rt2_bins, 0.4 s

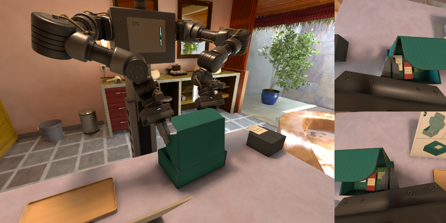R 599 -130 167, 62 11 -78, 21 -98 3, 2. L 594 99 167, 62 -8 -78, -17 -98 -3, 2. Base. Camera 983 -332 455, -82 43 -39, 47 88 -1

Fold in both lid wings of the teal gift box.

0 114 135 116 143 91 89 255 115 121 116 115 90 167 254 128 128 128
